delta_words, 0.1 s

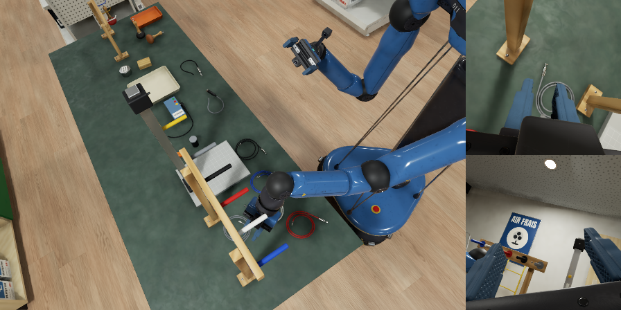R 125 650 686, -41 -59 -70, -53 -47 71, 94. L -51 907 210, -42 83 -37, -82 -16 56, 26. Camera 1091, -10 87 47, 99 12 0

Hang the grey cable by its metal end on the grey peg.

R right 0 L left 24 up 2 near 1 tipnear 6 cw 4 tipright 2
